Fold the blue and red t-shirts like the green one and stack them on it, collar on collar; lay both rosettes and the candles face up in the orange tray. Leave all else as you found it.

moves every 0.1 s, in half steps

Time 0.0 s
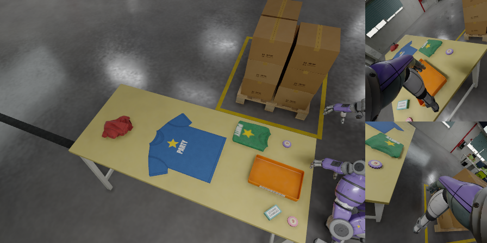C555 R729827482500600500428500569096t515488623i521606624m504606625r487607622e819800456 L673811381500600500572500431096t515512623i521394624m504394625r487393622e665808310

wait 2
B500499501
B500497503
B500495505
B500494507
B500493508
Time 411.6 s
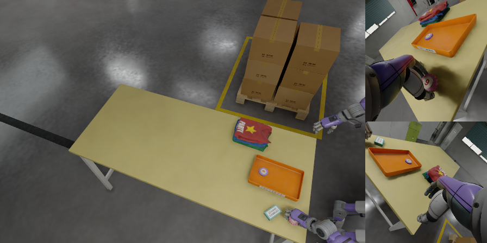C555 R698821450500600500400500503059t515510625i521584625m504584626r487584622e796768464 L634853330500600500562500421051t515486625i521419626m504420626r488425622e685795246

L503460516
L504462526500496500500
L506466534500494500500e481502519
L508474541500494500500
L508478543500494500500
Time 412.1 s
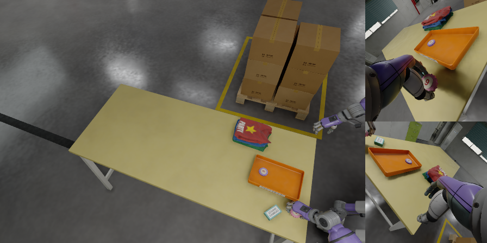C555 R698821450500600500400500503059t515510625i521584625m504584626r487584622e796768464 L635845338500600500565500424051t515486625i521419626m504420626r488425622e681795249

L507484545500494500500
L507488547500494500500
L509492549500494500500
L509496549500494500500
L509498549500494500500
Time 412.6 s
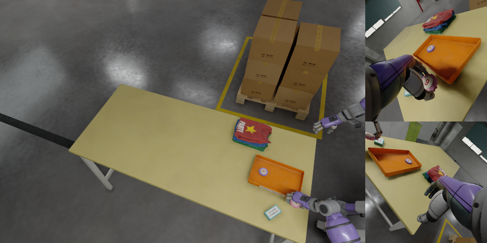C555 R698821450500600500400500503059t515510625i521584625m504584626r487584622e796768464 L638842350500600500570500428051t515486625i521419626m504420626r488425622e676801259

L507500550500494500500
L507502548500494500500
L507502548500494500500
L507500548500494500500
L507500548500494502500
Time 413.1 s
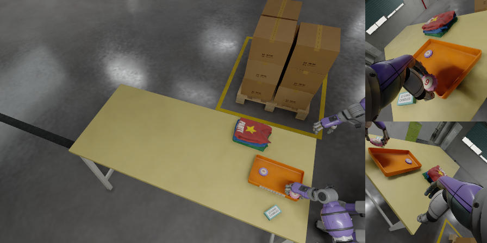C555 R698821450500600500400500503059t515510625i521584625m504584626r487584622e796768464 L640842363500600500573500432051t515486625i521419626m504420626r488425622e672807272

L509500549500492502500e485510549
L509500549500492500500
L509500549500494500500
L509502549500494500500
L509502547500494500500
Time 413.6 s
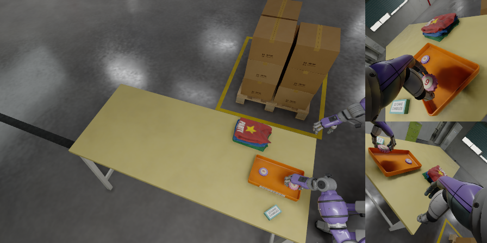C555 R698821450500600500400500503059t515510625i521584625m504584626r487584622e796768464 L642843376500600500578500437051t515486625i521419626m504420626r488425622e669810285

L509502549500494500500
L509504549500494500500
L509506549500494500500
L511510547500494500500
L511512547502494502500
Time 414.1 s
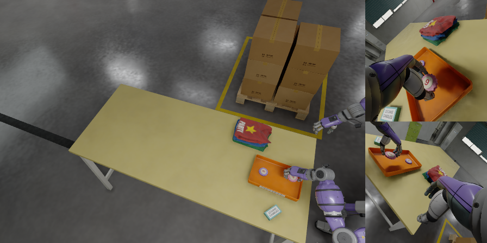C555 R698821450500600500400500503059t515510625i521584625m504584626r487584622e796768464 L644845388500600500581499441051t515486625i521419626m504420626r488425622e669812299

L511518545502494502500
L510524541500494500500e506506538
L506534526
L503540514
L502538504
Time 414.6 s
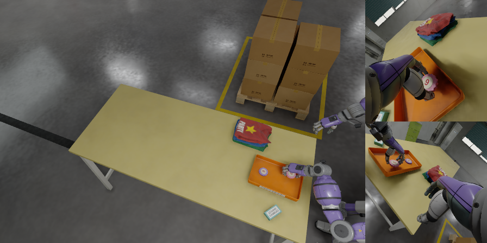C555 R698821450500600500400500503059t515510625i521584625m504584626r487584622e796768464 L646853395500600499583500444051t515486625i521419626m504420626r488425622e671815307

L500526502
L500514500
hold
hold
hold
L500502500
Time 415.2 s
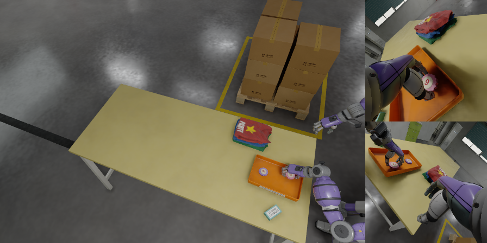C555 R698821450500600500400500503059t515510625i521584625m504584626r487584622e796768464 L646855396500600500583500444051t515486625i521419626m504420626r488425622e672817307

L500504500
L500508500
L500510500
L500512500
L500510500
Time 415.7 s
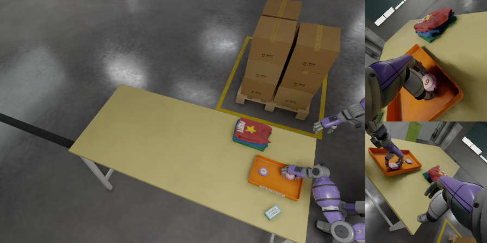C555 R698821450500600500400500503059t515510625i521584625m504584626r487584622e796768464 L646858395500600500583500444051t515486625i521419626m504420626r488425622e673817306

L500510500
L500510500
L500510500
L500506500
L500504500t500499500i500501500
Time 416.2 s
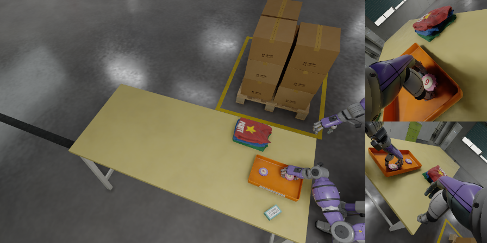C555 R698821450500600500400500503059t515510625i521584625m504584626r487584622e796768464 L646860395500600500583500444051t515486625i521419626m504420626r488425622e673818306

Lt500501500i500499500m500499500r500499500
Lt500502500i500498500m500498500r500498500
Lt500502500i500498500m500497500r500497500
Li500498500m500498500r500498500
Lt500503500i500497500m500497500r500498500
Lt500504500i500497500m500496500r500497500
Lt500503500m500496500
Lm500496500
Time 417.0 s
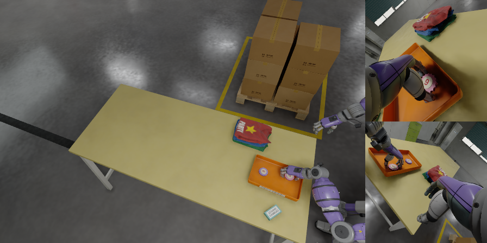C555 R698821450500600500400500503059t515510625i521584625m504584626r487584622e796768464 L646860395500600500583500444061t515491625i521415626m504415625r488420622e673818306

Lt500503500i500497500m500494500r500494500
Lr500492500
Lm500496500
hold
Lm500499500
Lm500501500
L500498500
